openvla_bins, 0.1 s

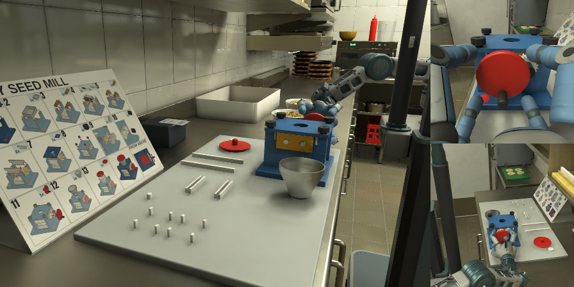R 292 -53 992, -40 27 -87, -65 58 48, 92, tips 0 -56 158, 55 0 157, 0 56 157, -56 0 158. Base. Camera 1199, 1 -95 -30

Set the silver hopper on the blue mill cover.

130 127 131 128 128 128 146 128 128 128 128 128 128 128 128 128 128 128 128 128 128 128
